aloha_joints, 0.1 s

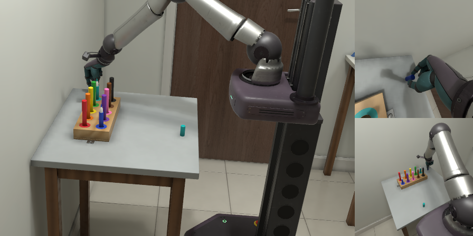R joints 18 63 -3 71 -46 17 68, 681 -265 39, 0 0 -100, 71 -71 0, 8, tips 15 30 124, 15 62 126, 7 43 74, -10 40 66, -21 39 59. Torso joints 700. Base. Camera 344 1515 790, -1 -90 -44, -100 -3 8
[0.321, 1.106, -0.058, 1.239, -0.809, 0.297, 1.179, 0.08, 0.015, 0.030, 0.124, 0.015, 0.062, 0.126, 0.007, 0.043, 0.074, -0.010, 0.040, 0.066, -0.021, 0.039, 0.059, 0.700, 0.000, 0.000, 0.000]

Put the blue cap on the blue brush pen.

[0.310, 1.115, -0.074, 1.238, -0.809, 0.285, 1.198, 0.02, 0.015, 0.034, 0.124, 0.016, 0.056, 0.126, 0.007, 0.043, 0.074, -0.010, 0.040, 0.066, -0.021, 0.039, 0.059, 0.700, 0.000, 0.000, 0.000]
